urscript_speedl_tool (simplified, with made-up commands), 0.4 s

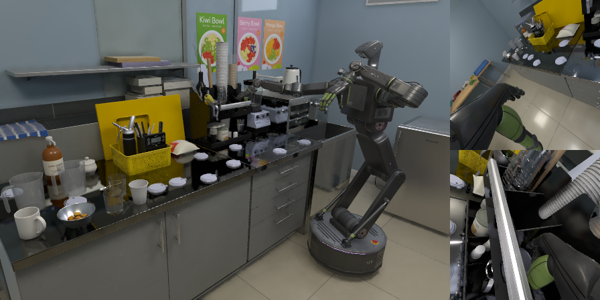R 127 484 2308, -5 99 9, -100 -5 -1, 65, tips 15 -8 124, 15 100 126, 6 44 73, -10 40 64, -22 41 57. L 551 317 1572, 0 100 0, 96 0 27, 96, tips 15 12 123, 21 -106 124, 4 -106 125, -13 -107 122, -28 -104 102. Base. Camera 707, 1 33 94, 100 -2 0

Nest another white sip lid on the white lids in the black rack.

right: speedl(in_tool([-0.013, 0.006, -0.177, 0.00, 0.00, 0.00]), a=5)
right: rq_move(84)
right: set_thumb([0.000, 0.000, 0.000])
right: set_index([0.000, 0.000, 0.000])
right: set_middle([0.000, 0.000, 0.000])
right: set_ring([0.000, 0.000, 0.003])
right: set_little([0.002, -0.005, 0.006])
left: speedl(in_tool([0.001, -0.001, 0.000, 0.00, 0.00, 0.00]), a=5)
left: rq_move(0)
left: set_thumb([0.000, 0.000, 0.000])
left: set_index([0.000, 0.000, 0.000])
left: set_middle([0.000, 0.000, 0.000])
left: set_ring([0.000, 0.000, 0.000])
left: set_little([0.000, 0.000, 0.000])
set_base([0.000, 0.000, 0.000])
